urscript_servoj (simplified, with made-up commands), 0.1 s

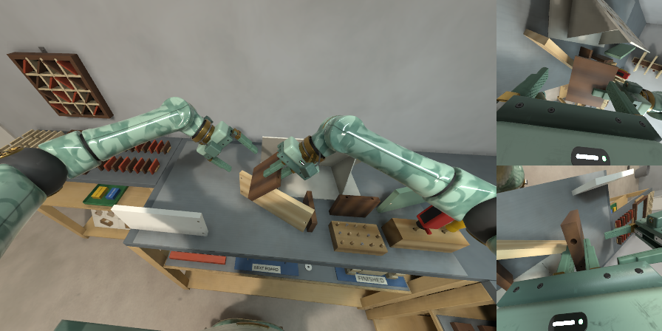R joints 68 35 -68 100 113 -75 -98, 473 -31 236, 1 66 -75, 9 74 66, 18. L joints 77 37 -77 86 128 -68 57, 527 64 243, 2 -71 -70, 0 -70 71, 110. Torso joints 386. Base. Head 5 46. Camera 131 6 624, 70 6 -72, 8 -100 0
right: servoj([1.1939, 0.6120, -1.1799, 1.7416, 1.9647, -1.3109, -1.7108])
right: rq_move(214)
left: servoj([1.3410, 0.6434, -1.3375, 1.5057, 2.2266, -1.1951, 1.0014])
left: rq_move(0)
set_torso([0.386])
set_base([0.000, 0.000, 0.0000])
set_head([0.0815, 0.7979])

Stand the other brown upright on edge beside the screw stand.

right: servoj([1.3039, 0.7029, -1.2403, 1.8566, 2.0229, -1.3794, -1.4311])
right: rq_move(255)
left: servoj([1.3320, 0.7005, -1.3202, 1.5117, 2.2719, -1.2310, 0.9617])
set_torso([0.387])
set_base([0.000, 0.000, 0.0006])
